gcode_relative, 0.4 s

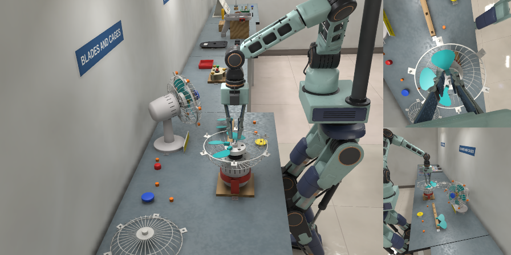R 385 297 215, 1 2 -100, -100 2 -1, 18. Base. Camera 376 1495 863, 12 -88 -46, -99 -11 -6

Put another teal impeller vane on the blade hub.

G91 G1 X20.1 Y-91.5 Z18.5 A-0.4 B0.6 C18.4 S45.1
